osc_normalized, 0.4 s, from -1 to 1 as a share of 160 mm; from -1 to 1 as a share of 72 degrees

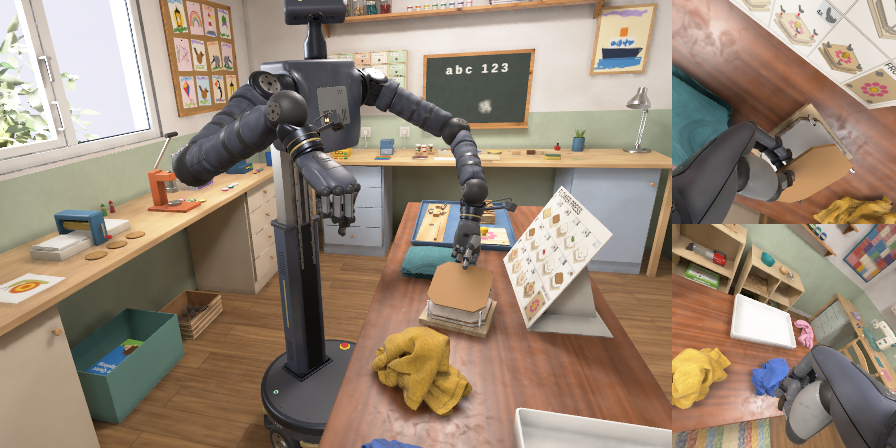R 578 -447 374, 0 -1 -100, 100 0 0, 0, tips 21 44 80, 17 48 125, 6 43 74, -10 40 66, -22 39 60. L 559 46 111, 25 -86 -45, 13 -43 89, 0, tips 15 -39 123, 24 -53 125, 6 -53 125, -10 -43 56, -22 -42 51. Base. Camera 1066 -926 629, -68 65 -34, 70 71 -5

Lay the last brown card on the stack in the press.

[0.000, 0.000, 0.000, 0.000, 0.000, 0.000, 1.00, 0.000, 0.000, 0.000, 0.000, 0.000, 0.000, 0.000, 0.000, 0.000, 0.000, 0.000, 0.000, 0.000, 0.000, 0.000, 0.004, -0.023, -0.159, -0.057, -0.015, -0.001, 1.00, 0.000, 0.000, 0.000, 0.000, 0.000, 0.000, 0.000, 0.000, 0.000, 0.000, 0.000, 0.000, 0.000, 0.000, 0.000, 0.000, 0.000, 0.000]
